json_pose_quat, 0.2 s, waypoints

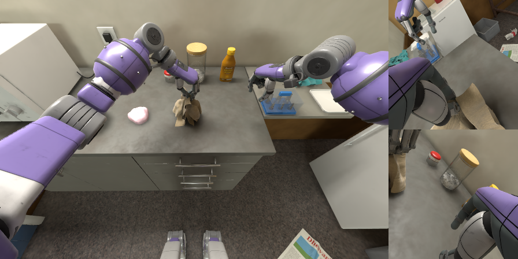R 503 -227 1063, 10 0 -100, 87 49 9, 23, tips 15 20 124, 15 74 125, 6 43 74, -10 40 66. L 516 24 1036, 0 -1 -100, 5 100 -1, 0, tips 16 -49 120, 17 -59 126, 4 -52 123, -12 -50 121. Base. Head 0 54. Camera 93 0 1412, 58 0 -81, 0 -100 0
{"right": {"position": [0.503, -0.227, 1.063], "rotation": [0.042, 0.502, 0.863, 0.025], "gripper": 0.023, "thumb": [0.015, 0.020, 0.124], "index": [0.015, 0.074, 0.125], "middle": [0.006, 0.043, 0.074], "ring": [-0.010, 0.040, 0.066]}, "left": {"position": [0.516, 0.024, 1.036], "rotation": [0.001, 0.024, 1.000, -0.003], "gripper": 0.000, "thumb": [0.016, -0.049, 0.120], "index": [0.017, -0.059, 0.126], "middle": [0.004, -0.052, 0.123], "ring": [-0.012, -0.050, 0.121]}, "base": [0.000, 0.000, 0.000], "head": [-0.001, 0.950]}

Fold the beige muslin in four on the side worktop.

{"left": {"position": [0.511, 0.024, 1.055], "rotation": [0.000, 0.025, 1.000, -0.003], "thumb": [0.020, -0.072, 0.107], "index": [0.019, -0.037, 0.117], "middle": [0.005, -0.047, 0.121]}, "head": [-0.001, 0.949]}
